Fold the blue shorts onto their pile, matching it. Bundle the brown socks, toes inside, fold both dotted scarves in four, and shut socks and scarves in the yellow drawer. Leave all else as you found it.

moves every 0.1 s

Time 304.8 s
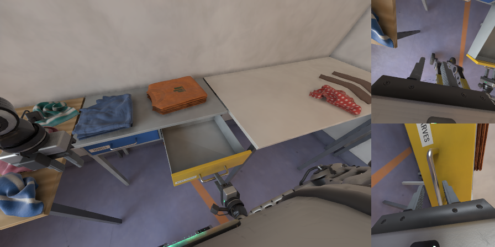C549 R539662303473543586487410541045e597584273 L416594289500600500596500529040e374529230 E483549

R500499499 B462500500
B475500500
hold
hold
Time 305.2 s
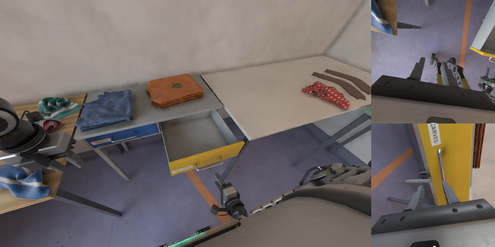C548 R538662304473542586487409540045e597584274 L415594289500600501596500529040e374530231 E483549

hold
hold
hold
hold
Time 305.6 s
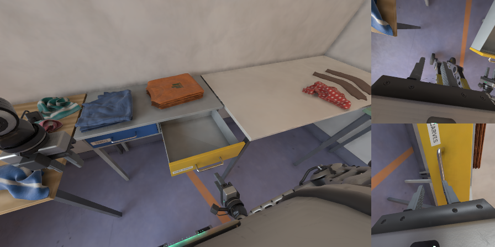C548 R538662304473542586487409540045e597584274 L415594289500600501596500529040e374529230 E483549

R500497500499500500500
R500492500497500499500
R501487500496500498500
R502483500494500498500
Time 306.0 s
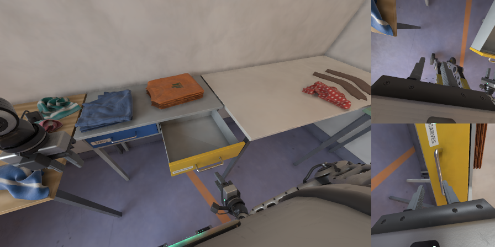C548 R538660304473545585486411543045e600581275 L416594289500600501596500529040e374529230 E483549

R502480500493500498500
R502478500493500498500
R502476500493500498500
R501476499492500498500
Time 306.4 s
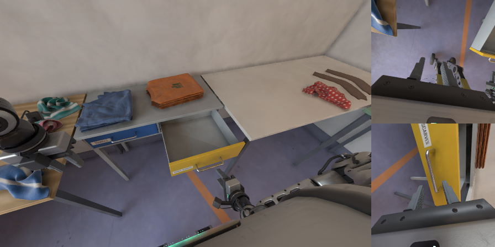C548 R539650304475556579483417553045e606573277 L416594289500600501596500529040e374529230 E483549

R501476499492501498500
R502476500492502498503
R503476501489506499500
R502475503487510501500
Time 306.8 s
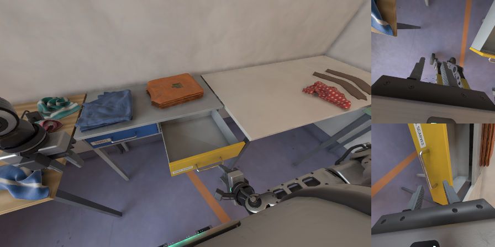C548 R540639303480567571484426565048e612565279 L416594289500600501596500529040e374529230 E483549

R502475504486511501500e504483510
R501476506485512501503
R501476508485512501500
R500475509485512501500
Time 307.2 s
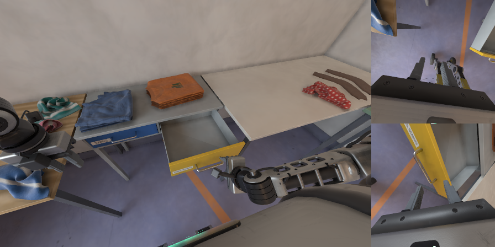C548 R541628306490581558498442581051e613558283 L416594289500600501596500529040e374529230 E483549

R499475511485512501500
R498475513485512502504
R498474515485512501500
R497473516485512501500
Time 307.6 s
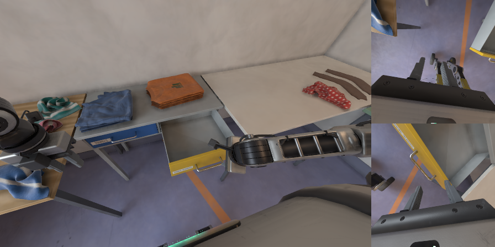C548 R540618311496591542512458590055e613552288 L416594289500600501596500529040e374529230 E483549

R496473517485512501500
R496473518485512501504
R495473520485512501500
R495473520485512501500
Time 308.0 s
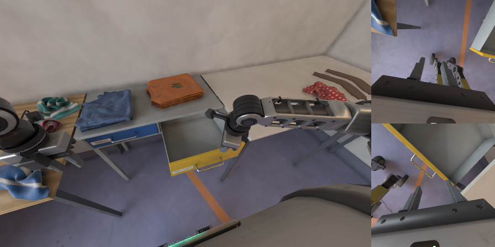C548 R538605320501598519531482593059e609549295 L416594289500600501596500529040e374529230 E483549

R495475519487510501500
R495479516489509501500
R496484512492507501500
R498489508495504501500
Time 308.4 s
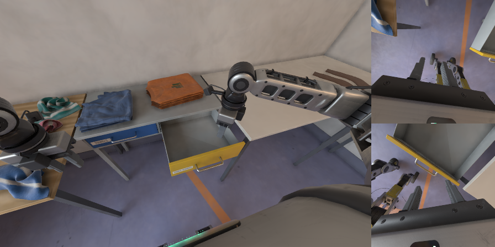C548 R536595327500600502544498590059e604548301 L416594289500600501596500529040e374529230 E483549

R499495504497502500500
hold
hold
hold
hold
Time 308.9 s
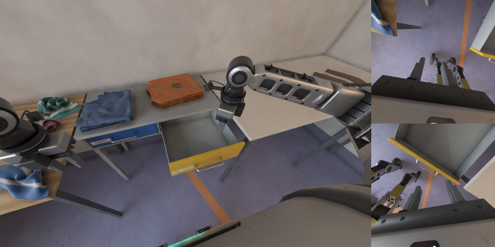C548 R536594328500600500546500589059e603547302 L416594289500600501596500529040e374529230 E483549

hold
hold
R500500499
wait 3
B500500498
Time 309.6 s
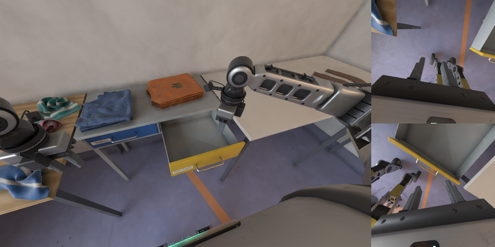C548 R536594328500600500546500589059e603547302 L416594289500600501596500529040e374529230 E483549

B500500494
B500500487
B500500480
R501501500 B500500473
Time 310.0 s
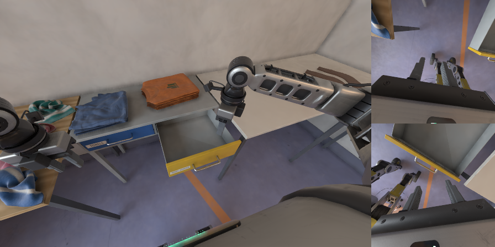C548 R536594328500600500546500589059e602548303 L416594289500600501596500529040e374529229 E483549

B500500466
R501500500 B500500460
L501500501 B500500454
B500500448
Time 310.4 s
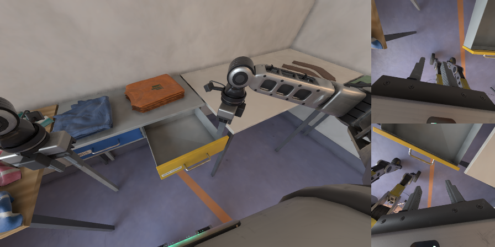C548 R536594328500600500546500589059e601547304 L416594289500600501596500529040e374529228 E483549

B500500443
B500500438
B500500433
B500500429
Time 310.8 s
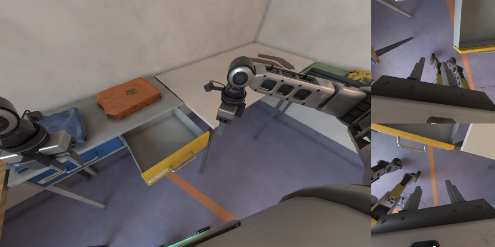C548 R536594328500600500546500589059e601547304 L416594289500600500596500529040e374529227 E483549

R501500500 B500500426
B500500422
B500500420
B500500418
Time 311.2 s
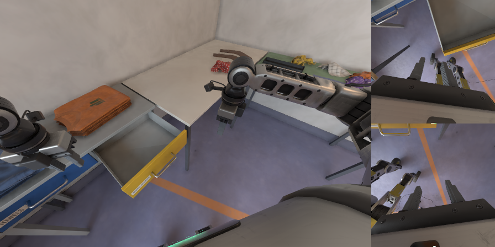C548 R537594328500600500546500589059e601547305 L416594289500600500596500529040e374529227 E483549

B500500416
B500500415
B500500415
B500500416
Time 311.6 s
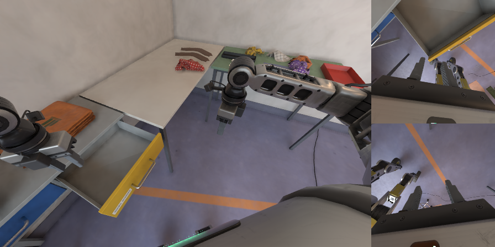C548 R537594328500600500546500589059e600547305 L416594289500600500596500529040e374529226 E483549

B500500417
B500500418
B500500420
B500500423
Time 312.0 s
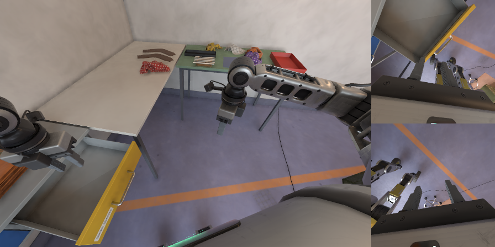C548 R537594328500600500546500589059e603547302 L416594289500600500596500529040e374529231 E483549

B500500426
B500500429
B500500434
B500500439
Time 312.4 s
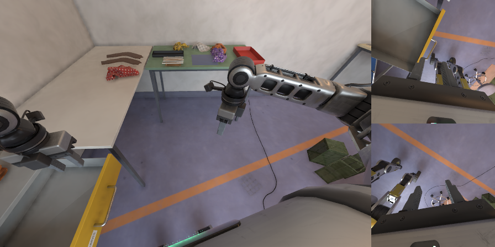C548 R536594328500600500546500589059e601547304 L416594289500600500596500529040e374529228 E483549

B500500443
B500500448
R499500500 B500500454
B500500461
